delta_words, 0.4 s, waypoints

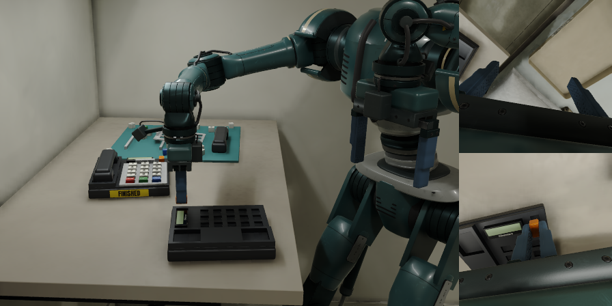R -97 433 1019, 1 100 0, -6 0 100, 13. L 234 259 726, 0 100 0, 53 0 -85, 110. Base. Camera 497, 0 32 95, 100 -1 0

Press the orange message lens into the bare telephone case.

R right 1 down 8 away 1 tipaway 0 close 13 L right 0 B500500500
